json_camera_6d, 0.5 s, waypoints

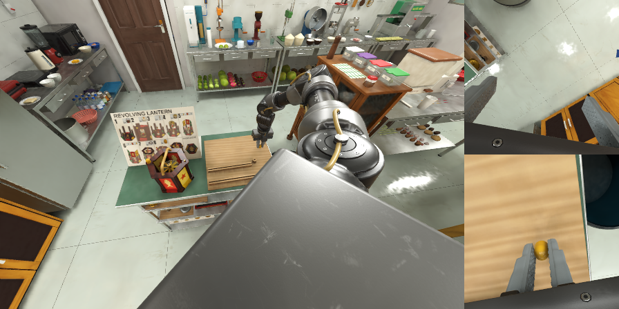R 170 -55 942, 0 63 78, 99 -13 10, 17. L -595 238 127, 0 63 78, -65 59 -48, 110. Base. Head -49 51. Camera 747, 0 -63 -78
{"right": {"position": [0.170, -0.055, 0.942], "rotation": [-0.167, -0.768, 0.619, 0.986, -0.131, 0.104], "gripper": 0.017}, "left": {"position": [-0.595, 0.238, 0.127], "rotation": [0.760, 0.506, -0.409, -0.650, 0.591, -0.477], "gripper": 0.110}, "base": [0.000, 0.000, 0.000], "head": [-0.863, 0.892]}

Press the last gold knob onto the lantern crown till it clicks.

{"right": {"position": [0.027, -0.057, 0.824], "rotation": [-0.176, -0.766, 0.618, 0.984, -0.138, 0.110], "gripper": 0.000}, "left": {"position": [-0.595, 0.239, 0.127], "rotation": [0.760, 0.506, -0.408, -0.650, 0.592, -0.477], "gripper": 0.110}, "base": [0.000, 0.000, 0.000], "head": [-0.862, 0.891]}
